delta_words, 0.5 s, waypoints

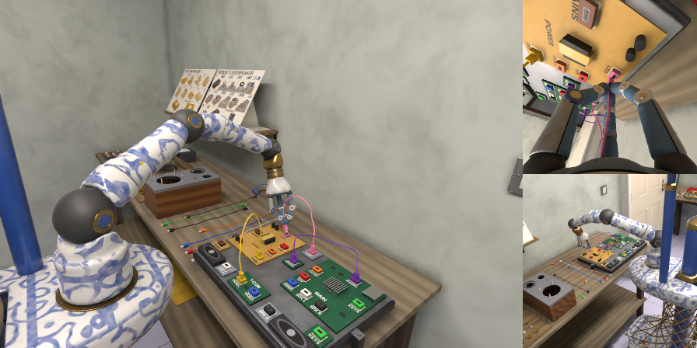R 91 481 909, 21 90 -37, 84 3 55, 1, tips 0 -9 147, 9 5 148, -6 3 146. Base. Camera 588, 1 33 95, 100 -2 0

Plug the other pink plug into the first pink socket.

R right 2 down 4 away 4 tipaway 0 close 1t500501499i498499499m501499499
